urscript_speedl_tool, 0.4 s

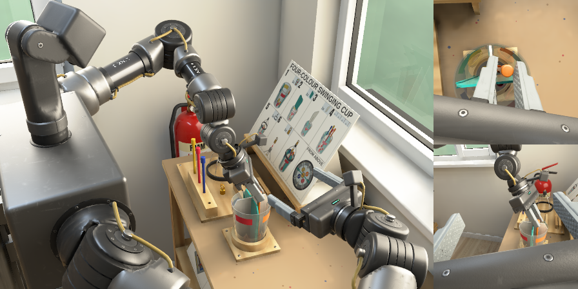R 149 580 784, -56 7 83, 82 -14 56, 110. L 98 783 1032, 51 86 1, 2 0 -100, 20. Base. Camera 947, -1 52 85, 100 2 0

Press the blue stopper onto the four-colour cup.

speedl(in_tool([0.000, 0.000, 0.000, 0.00, 0.00, 0.00]), a=5) # right
rq_move(0) # right
speedl(in_tool([0.040, -0.021, -0.108, -0.01, 0.00, 0.02]), a=5) # left
rq_move(208) # left
set_base([0.000, 0.000, 0.000])
